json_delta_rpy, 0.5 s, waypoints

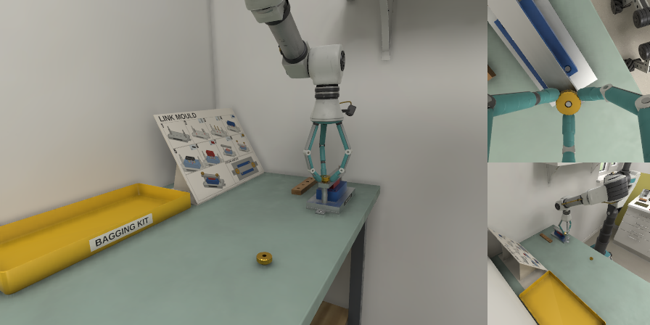R -30 -570 92, 0 0 -100, 74 68 0, 24, tips 0 -19 198, 16 9 199, -16 9 198. Base. Camera 626 -147 309, -64 -73 -22, -75 66 -4

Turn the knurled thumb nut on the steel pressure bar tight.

{"arm": {"position": {"x": 0.3, "y": -0.2, "z": 0.1}, "rotation": {"roll": -0.2, "pitch": -0.2, "yaw": 35.3}, "grip": 0.17, "thumb": {"thumb_x": 0.0, "thumb_y": -3.6, "thumb_z": 0.2}, "index": {"index_x": 3.2, "index_y": 2.0, "index_z": -0.2}, "middle": {"middle_x": -2.7, "middle_y": 1.5, "middle_z": -0.2}}, "base": {"forward": 0.0, "left": 0.1, "turn_left": 0.0}}
